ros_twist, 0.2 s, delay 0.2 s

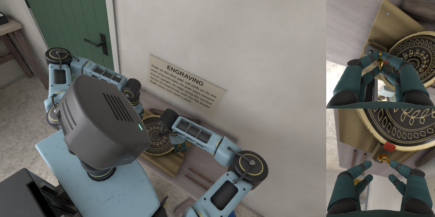R 408 -57 133, 30 -34 -89, 75 66 0, 37, tips 18 -27 131, 19 27 131, -19 26 131, -19 -26 131. L 349 221 110, 4 -5 -100, 63 -77 6, 0, tips 19 7 130, 19 -8 131, -19 -6 129, -19 4 129. Base. Camera 20 -158 855, 52 34 -79, 68 -72 13

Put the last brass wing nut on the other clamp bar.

right_twist: {linear: {x: 0.000, y: 0.000, z: 0.000}, angular: {x: 0.00, y: 0.00, z: 0.00}}
right_gripper: {position: 0.037}
right_thumb: {thumb_x: 0.000, thumb_y: 0.000, thumb_z: 0.000}
right_index: {index_x: 0.000, index_y: 0.000, index_z: 0.000}
right_middle: {middle_x: 0.000, middle_y: 0.000, middle_z: 0.000}
right_ring: {ring_x: 0.000, ring_y: 0.000, ring_z: 0.000}
left_twist: {linear: {x: 0.000, y: 0.000, z: -0.003}, angular: {x: 0.00, y: 0.00, z: 0.00}}
left_gripper: {position: 0.000}
left_thumb: {thumb_x: 0.007, thumb_y: 0.038, thumb_z: 0.013}
left_index: {index_x: -0.007, index_y: -0.073, index_z: 0.030}
left_middle: {middle_x: 0.000, middle_y: -0.058, middle_z: 0.027}
left_ring: {ring_x: -0.003, ring_y: 0.063, ring_z: 0.028}
cmd_vel: {linear: {x: 0.000, y: 0.000}, angular: {z: 0.00}}
